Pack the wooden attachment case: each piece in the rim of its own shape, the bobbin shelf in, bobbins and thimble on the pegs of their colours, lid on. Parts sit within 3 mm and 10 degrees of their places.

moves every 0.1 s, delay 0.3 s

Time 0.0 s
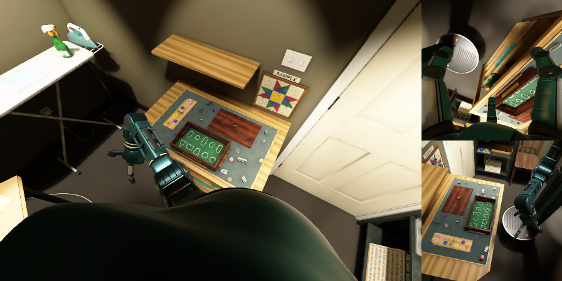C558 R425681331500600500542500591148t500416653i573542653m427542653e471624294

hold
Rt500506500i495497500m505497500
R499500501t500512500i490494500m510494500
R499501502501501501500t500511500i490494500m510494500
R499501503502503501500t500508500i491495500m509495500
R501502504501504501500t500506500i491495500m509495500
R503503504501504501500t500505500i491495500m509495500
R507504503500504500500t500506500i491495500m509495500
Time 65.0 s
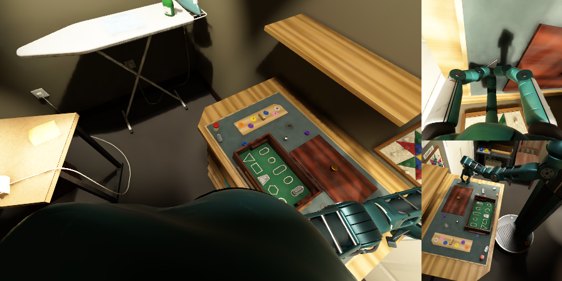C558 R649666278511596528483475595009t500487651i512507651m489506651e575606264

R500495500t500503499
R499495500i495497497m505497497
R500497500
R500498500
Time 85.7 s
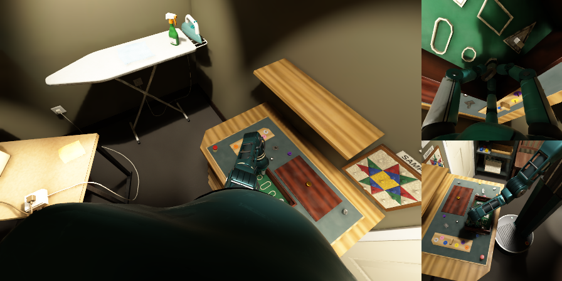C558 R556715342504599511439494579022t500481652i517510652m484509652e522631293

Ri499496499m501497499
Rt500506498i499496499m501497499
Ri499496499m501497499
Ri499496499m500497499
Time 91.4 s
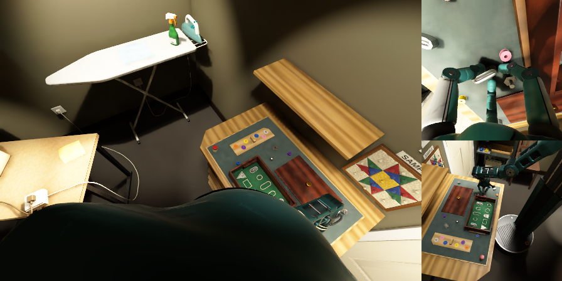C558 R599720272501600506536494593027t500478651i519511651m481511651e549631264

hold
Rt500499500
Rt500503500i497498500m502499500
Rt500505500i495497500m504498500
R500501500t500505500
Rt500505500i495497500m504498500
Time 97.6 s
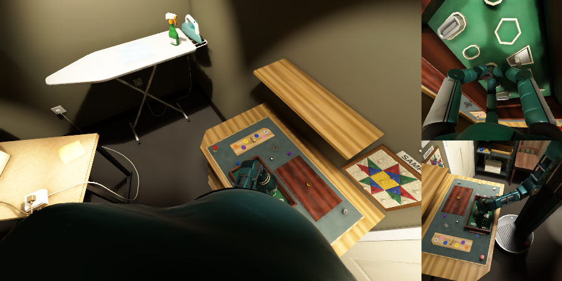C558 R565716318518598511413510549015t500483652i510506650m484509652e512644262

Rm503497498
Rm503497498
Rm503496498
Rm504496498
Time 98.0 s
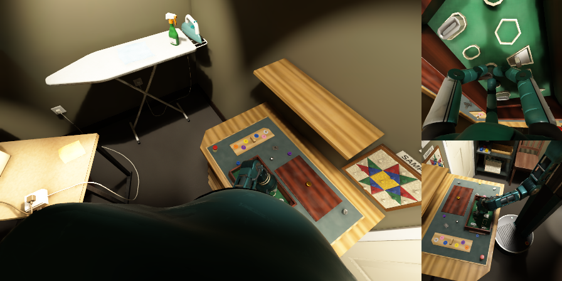C558 R564716317518598511413510549015t500483652i510506650m484509652e512644262

Rm504496498
Rm503497498
Rm503497498
Rm503497498
Rm503497499
R500500500500500499500m503497499
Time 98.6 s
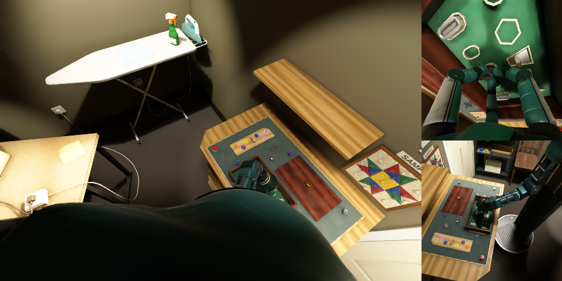C558 R564716317518598511413510549015t500483652i510506650m484509652e512644262

R499500500500498496500m503497499
R498500500498497492500m504496498
R498500501498497492500m504496498
R498500501499497493500m504496498
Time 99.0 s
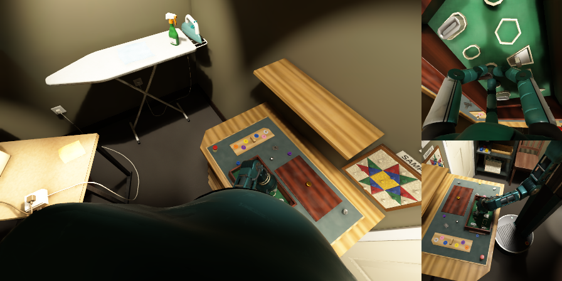C558 R564716317518598511413510549015t500483652i510506650m484509652e511644262

R499500500499498496500m503497498
Rm503497498
Rm503497498
Rm503497498
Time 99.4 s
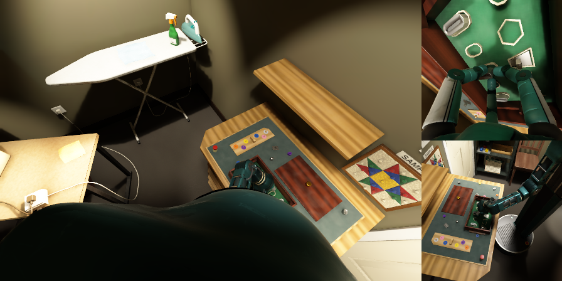C558 R564715318528595510413521544015t500483652i510506650m484509652e510644261

Rm503497498
Rm503497499
Rm503497499
Rm503497499
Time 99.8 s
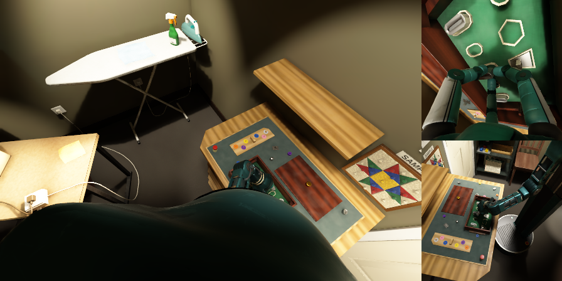C558 R564716318529595510413522544015t500483652i510506650m484509652e510644261

Rm504497498
hold
hold
Rm503497498
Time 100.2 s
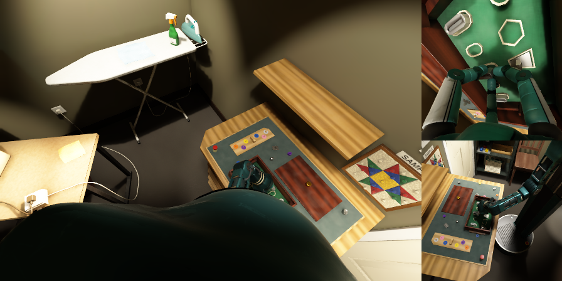C558 R564715318529595510413522544015t500483652i510506650m484509652e510644261

Rm503497498
Rm503497498
Rm503497499
R500499499
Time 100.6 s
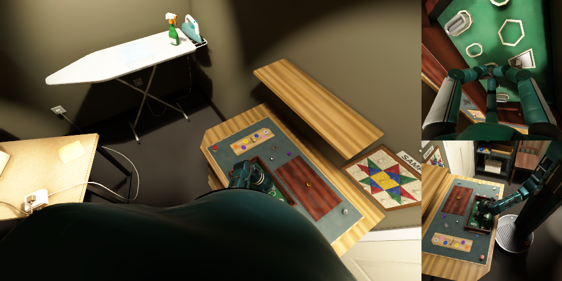C558 R564716318529595510413522544015t500483652i510506650m484509652e510644261

R501494497
R504487492
R512476481501500499500
R520467468502500498500
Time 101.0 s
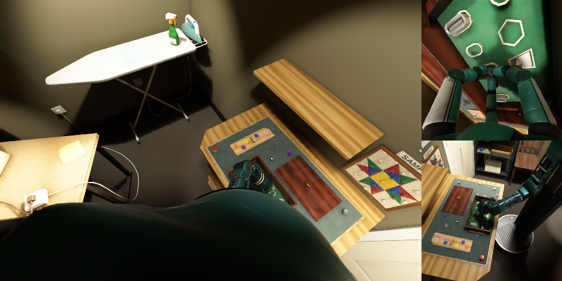C558 R564715317529595510413522544015t500483652i510506650m484509652e510645261

R527473456503500498500
R532485449504501498500t500504498m504496498
R534494446504501498500i499499500m505496498
R534498446503501498500t500505498i498499499m506495497
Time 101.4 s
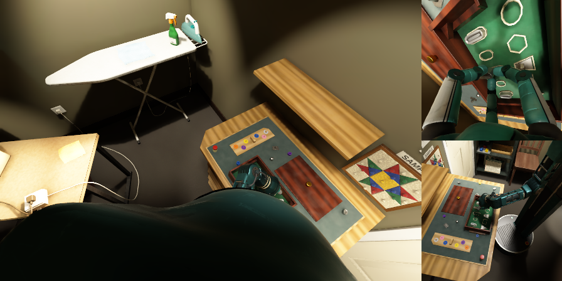C558 R569706309530595511413522544015t500483652i510506650m484509652e507645252

R534500446503501498500i497498499m506495497
R533502447503500497500t500506497i497498498m507494496
R530508453502500497500m507494496
R525518460502500498500m507494496
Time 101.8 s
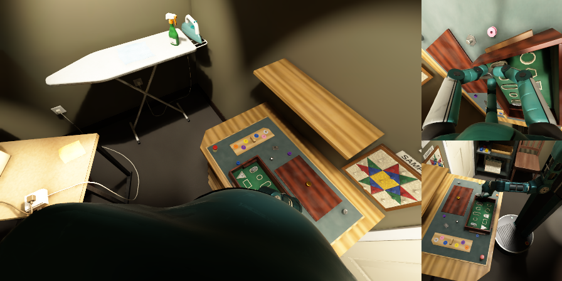C558 R583702287531594516414521546015t500483652i510506650m484509652e500645244

R517531474501500498500m507494497
R509541486i498499499m507494496
R503536495m507494496
R501523500m507494496
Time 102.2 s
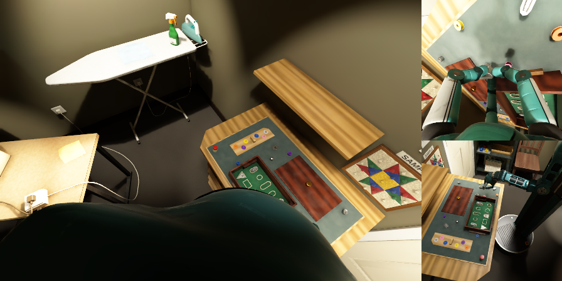C558 R596705267533592521414521547014t500483652i509505650m484509652e499645246

R499512501m507494496
R499506500t500504498i499500500m506495497
R500503500t500503499i501501501m504496498
R501502500m505495498
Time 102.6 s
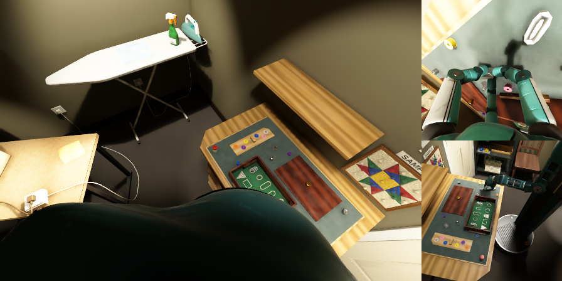C558 R599719263535592521414522547014t500483652i509505650m484509652e503646247

Rm505495497
R500501500m504496498
Rm503497498
Rm503497498
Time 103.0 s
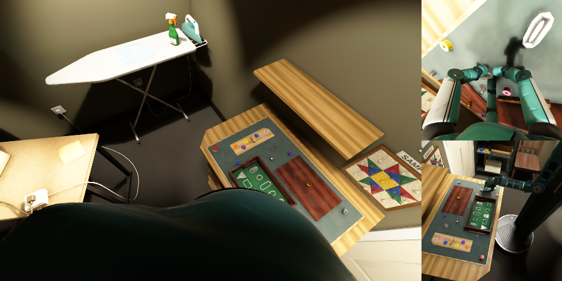C558 R599721263535591521414522547015t500483652i510506650m484509652e504646247

Rt500503499m502497499
Rt500501500m501499500
R500501500t500499500m500500501
Rt500499500i501501500m499500500
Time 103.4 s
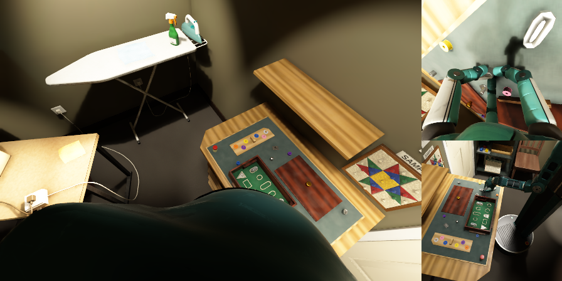C558 R599721263535591521414522547015t500483652i510506651m484509652e504646247

R500499500t500498499i502501500m499501499
R501496500499500502500t500498500i503502500m498501499
R502493501498501504500t500495500i506504501m496503500
R504490502495502510500i508505501m496503500
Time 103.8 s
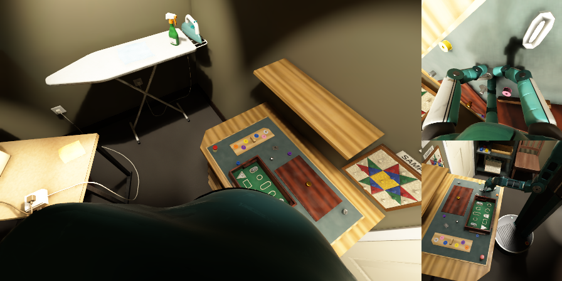C558 R599721263535591521414522547017t500481652i510506650m483510653e505646247

R505489504492503517500i507504501
R506492505490503520500i505503501
R506496505489503519500
R505498504492503515500
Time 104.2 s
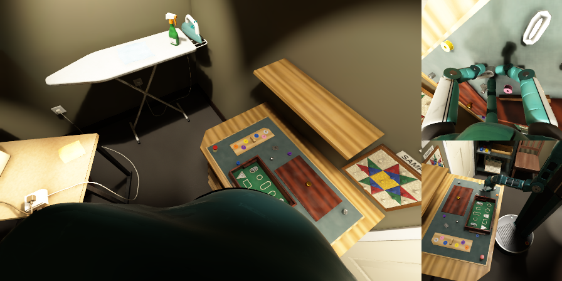C558 R599719263528595516414518548027t500477652i516509651m480512652e507646248

R503499502495502508500
R500499500498501503500
R499499500
hold
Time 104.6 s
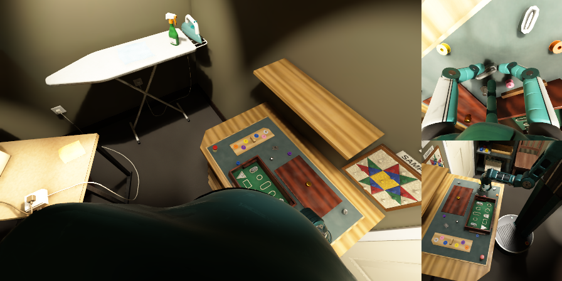C558 R601717265503600502414502550032t500476652i521512652m478513652e522644253

hold
hold
hold
hold
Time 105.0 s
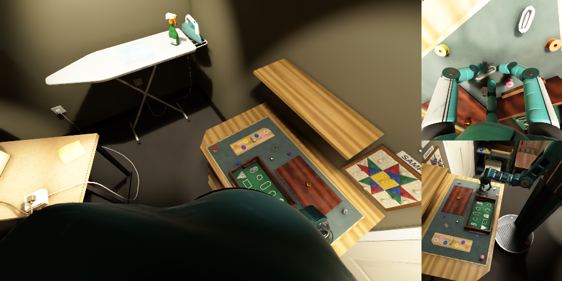C558 R601716265500600500414500551032t500476652i521512652m478513652e525643254

hold
hold
R500502500500497501500t500501500
R501505500500494501500t500504498i495497498m505497498
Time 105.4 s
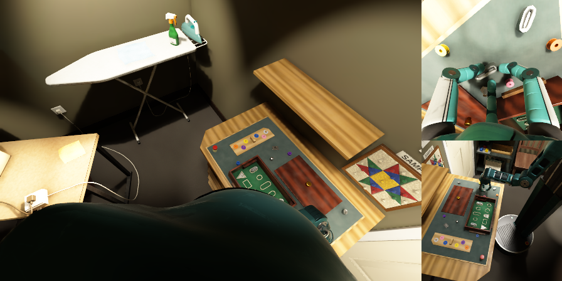C558 R601717265500600500414500551032t500476652i521512652m478513652e524643254

R501507499500495500500t500501500i499500500m501499500
R500508499500497500500t500501500i499499500m501499500
R499506500t500504499i496498498m504498498
R500504500t500499500i500500501m500500501
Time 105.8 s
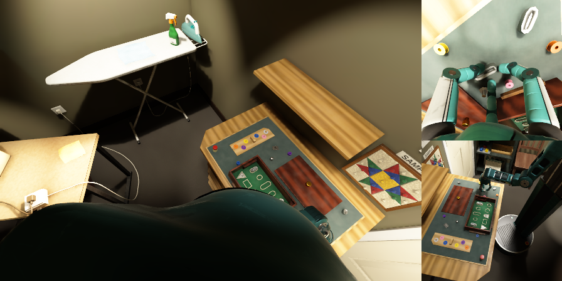C558 R601717265500600500412500547030t500477652i520512652m479512652e525643254

Rt500498501i502501501
hold
hold
Rt500502500i498499500m502499500
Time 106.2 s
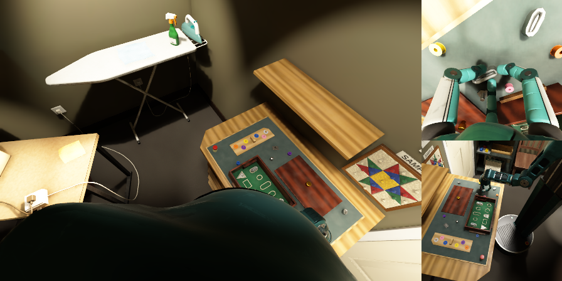C558 R601720265499600500411499545024t500480651i517510651m482510651e525643254

R499501500t500505500i496498500m504497500
R499502500t500505500
Rt500505500i496498500m504497500
Rt500501500i496498500m505497500
R501499500t500501500i499500500m502499500
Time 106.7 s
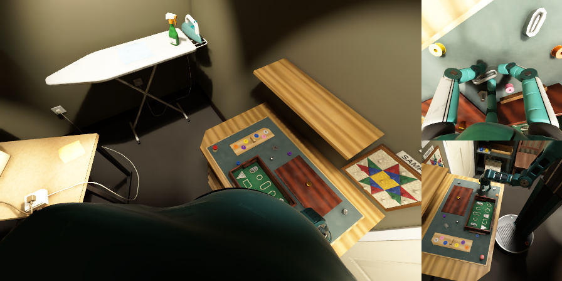C558 R601720265500600500411500545025t500479652i518510652m482510653e525643254

Rt500504498i496498498m505497497
R500498500t500508496i492496495m509495494
R500497500
R500496500t500507497i494496497m508495496
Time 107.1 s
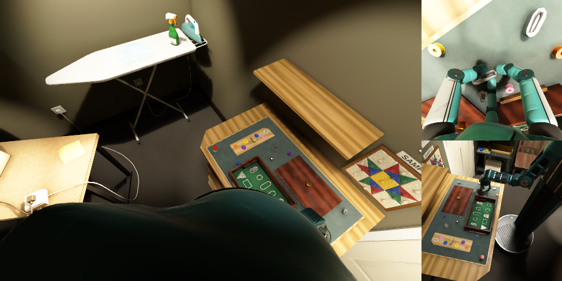C558 R601721265500600500411500545020t500481653i516509653m484509654e526643254

R500495500
R500495500
hold
hold
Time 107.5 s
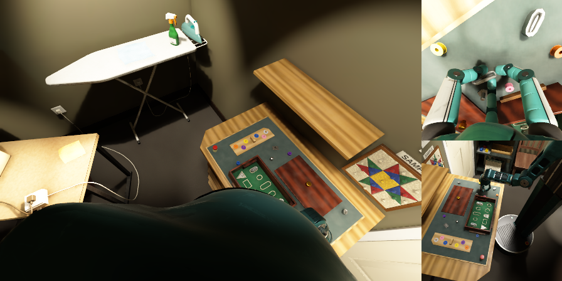C558 R601719265500600500411500545018t500483652i514508651m485509652e525643254

hold
R498493504
R494485509
R486472520500501500500
R479463532500502500500
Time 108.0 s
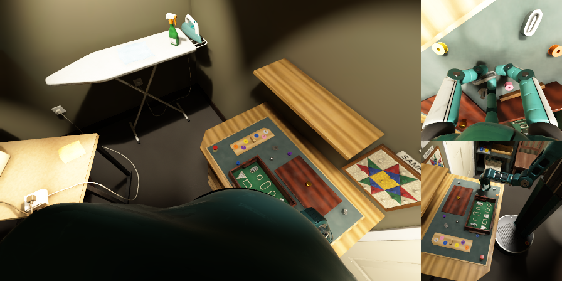C558 R601718265499600500411500545018t500483652i514508651m485509652e525643254

R472468544
R467480551500501500500
R465490554
R465497554
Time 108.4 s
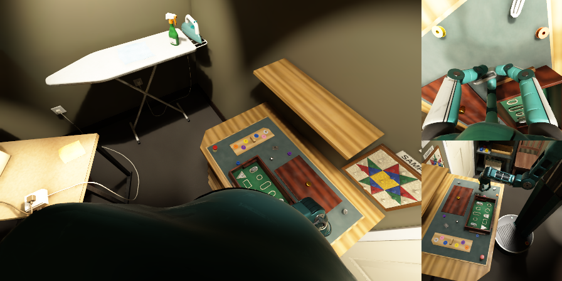C558 R596707273500600500411500546018t500483652i514508651m485509652e520644254

R466500554500501501500
R467501553
R470504547501501500500m508494496
R475509539m508494496
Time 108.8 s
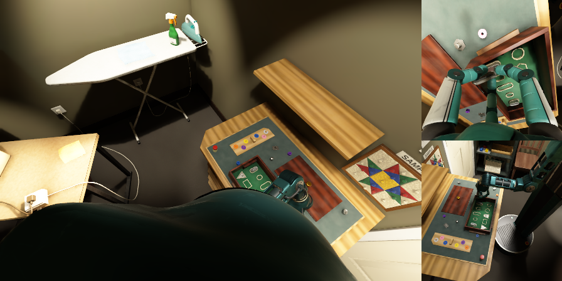C558 R581702295501600500412501547018t500483652i514508651m485509652e517644259

R484521524m508494496
R492532512m508494496
R497528504m508494496
R500517501i495496498m508494496
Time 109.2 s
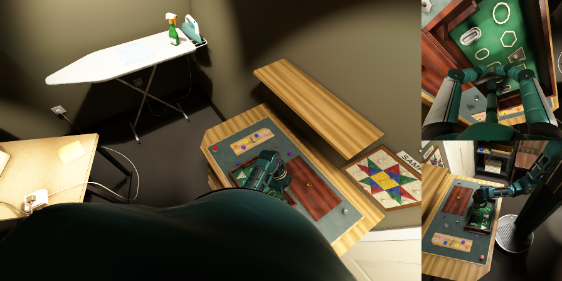C558 R568704315502600500412501548018t500483652i514508651m485509652e517642268

R500509500m508494496
R500504500m508494496
Ri495496497m508494495
Ri495496497m508494495
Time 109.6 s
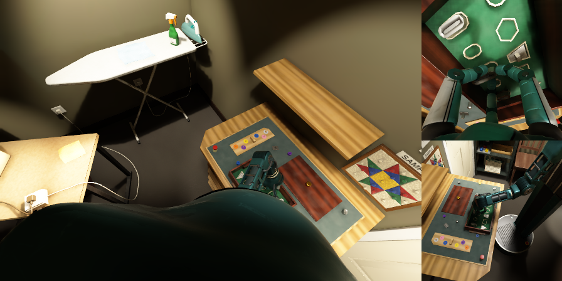C558 R566715319501600500412501548018t500483652i514508652m485509652e518641271

Ri495496497m507494496
Rm507494496
Rm507494496
Rm507494496
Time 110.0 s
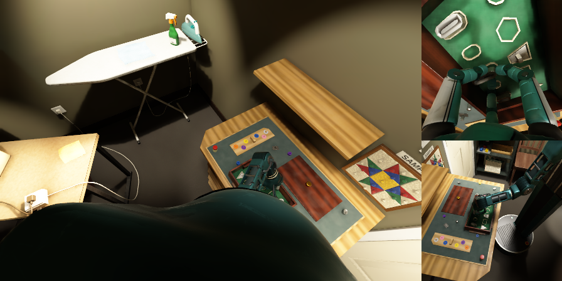C558 R566716319501600500412501548018t500483652i514508652m485509652e519641271

Rm507493496
Rm507493496
Rm507493496
Ri495496498m507493496
Ri495496498m507493496
Ri495496498m507493496
Ri495496497m507493496
Ri495496497m507493496
Ri495496497m507493496
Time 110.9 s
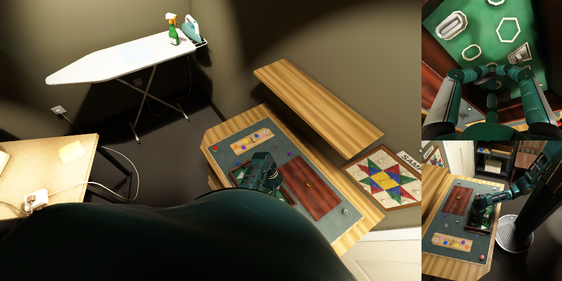C558 R566716319501600500412501548018t500483652i515508652m485509652e518641271

Ri495496498m507493496
R500501500499501501500i495496498m507493496
R500502499498501501500i495496498m507493496
R500504500i495496497m507493496
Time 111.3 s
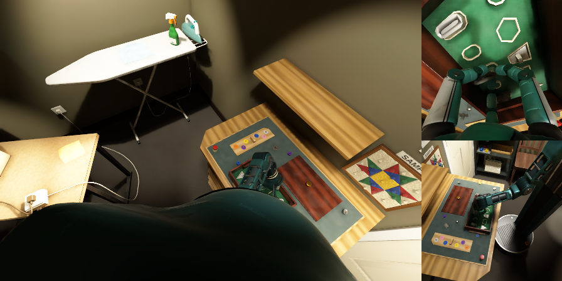C558 R566716319501600500412501548018t500483652i514508651m485509652e518641271

R500505500i495496497m507493496
R500505500i495496497m507493496
R500504500i496496498m507493496
Ri496496498m507493496
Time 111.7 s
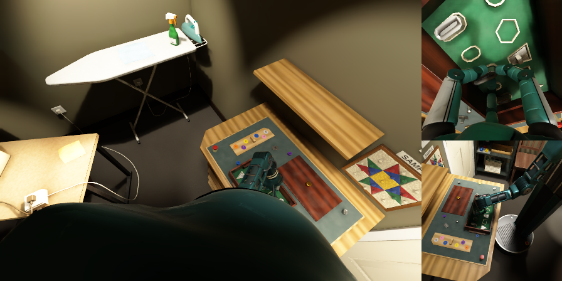C558 R566717318500600499413501549018t500483652i514508652m485509652e519641273

R500501500500500501500i496496498m507493496
Ri495496497m507493496
Ri495496497m506493496
Ri496496498m506493497
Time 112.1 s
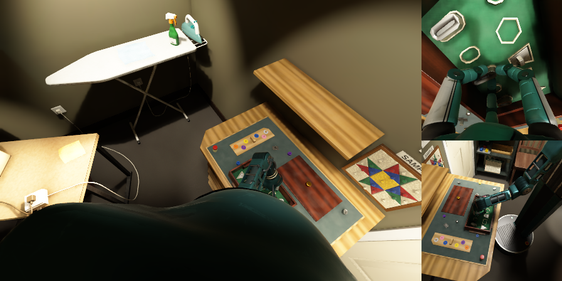C558 R566718318500600499413501549018t500483652i515508652m485509652e520640273

Ri496496498m506493497
Rt500505498i497497499m505495498
Rt500502499i499499499m502498499
R499502500t500499500i500500499m499500500
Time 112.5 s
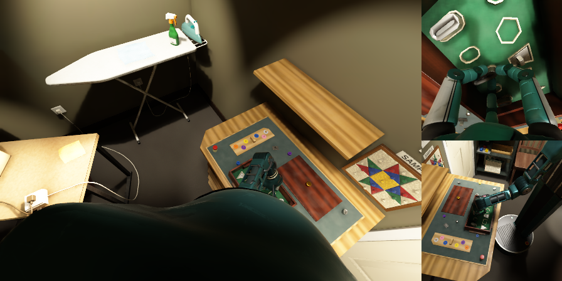C558 R566718319499600499413500549018t500482652i514508651m485509652e520640274

Rt500499500i501501500m499501500
R500500500t500499500i502501500m498501500
R500495499t500498499i502501500m497502500
R501487499t500495499i504502500m495503500
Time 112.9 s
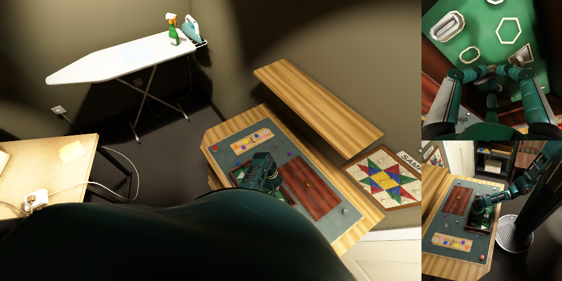C558 R566718319499600499413500549019t500481652i515509651m485509652e520640274

R506473494500501500500t500496500i504502501m495503501
R514463488500503500500m497502501
R526467478500505501500i502501501
R536478469499507502500
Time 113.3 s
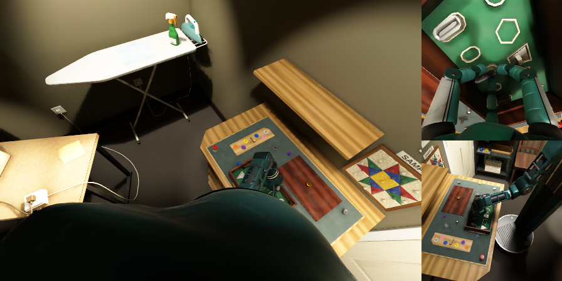C558 R566716318499600499413500549025t500478652i517510651m482510651e519641272

R544489463499508502500i501501500
R547496461499508501500
R547500460499507501500
R545501461499506501500
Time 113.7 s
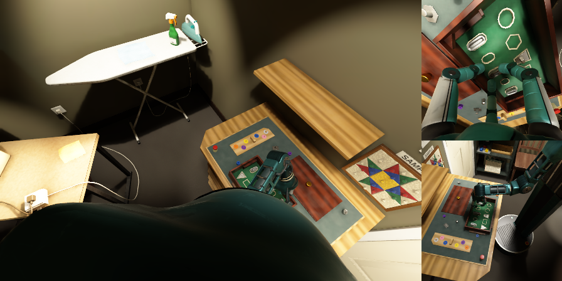C558 R577703309498600499416499555031t500476652i520512653m479512652e522641269

R539504466499505501500
R531510473499504500500
R520522484
R510532493
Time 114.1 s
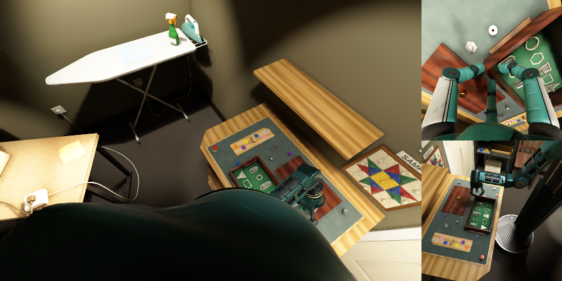C558 R596702292495600498423497564032t500476652i521512652m479512652e532639267

R503528498
R500517500
R499508500
R499503500500500500500
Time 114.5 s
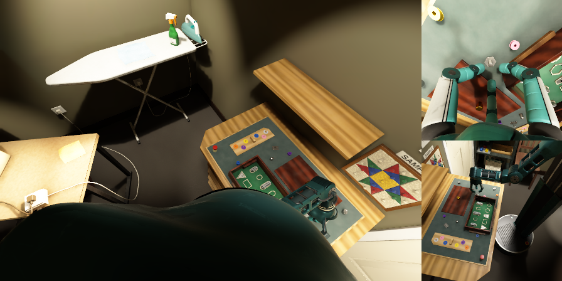C558 R606711284494600498425497566032t500476652i521512652m479512652e540636267

hold
hold
hold
R499502501t500505500i496498500m504498500
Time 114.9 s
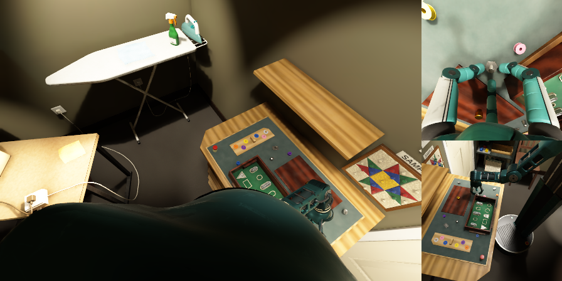C558 R606716284494600498425497566032t500476652i521512652m479512652e542635268

R499505502
R500507502t500505500i496498500m504498500
R500507501t500501500i499499500m501500500
R500506500t500504499i495497498m505497498
R500505500t500502500i498499500m502499500
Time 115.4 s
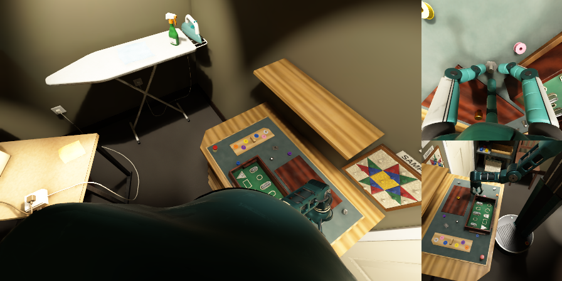C558 R606717285494600498425497566026t500479652i519511653m481511652e542634268

Rt500501499i498499499m502499499
Rt500504499i494497498m505497498
Rt500501500i499500500m501500500
Rt500503499i497498499m503498499
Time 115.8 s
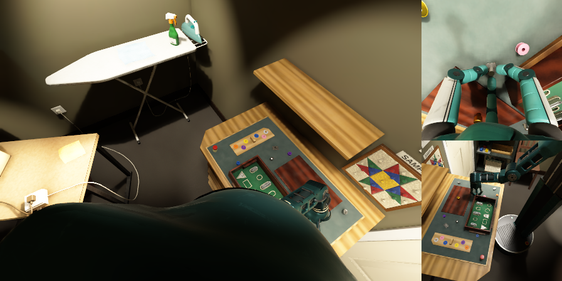C558 R606719285494600498425497566018t500483652i515509652m485509652e544633269

Rt500498501i502501502m498501502
hold
Rt500500501i500500501m500500501
Rt500504500i496498500m504498500
R500501500
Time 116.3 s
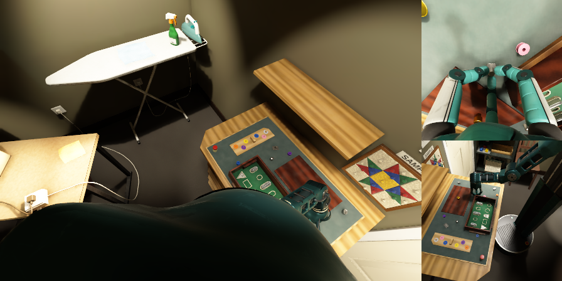C558 R606720285494600498425497566014t500485652i513508652m487508652e544633269

Rt500504500i496497500m504498500
R500499500t500501500i498499499m501499499
Rt500503498i494497496m505497497
R500499500t500506497i491495495m508495495
R500497500t500506497
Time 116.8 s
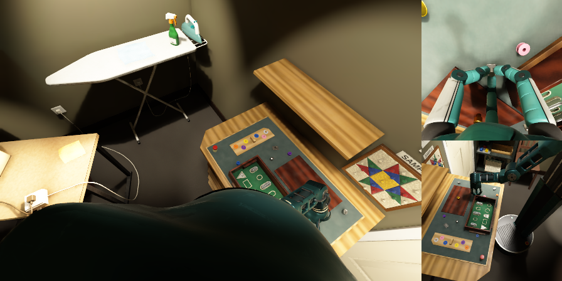C558 R606720285494600498425497566009t500487652i511507653m489506653e544633269

R500495500
R500496500
R500497500
hold
